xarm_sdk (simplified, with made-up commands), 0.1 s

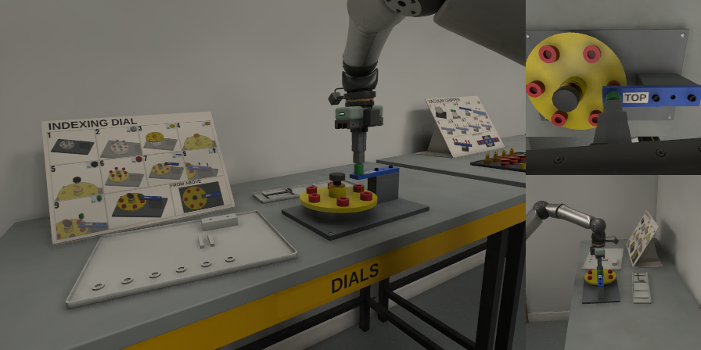R 81 -510 134, 0 0 -100, -100 -8 0, 0. Camera 587 10 260, -42 -88 -22, -89 44 -6
arm.set_servo_cartesian([81.5, -509.5, 134.2, -179.8, 0.3, -85.3])
arm.set_gripper_position(0)

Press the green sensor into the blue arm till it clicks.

arm.set_servo_cartesian([81.5, -509.5, 130.2, -179.8, 0.3, -85.3])
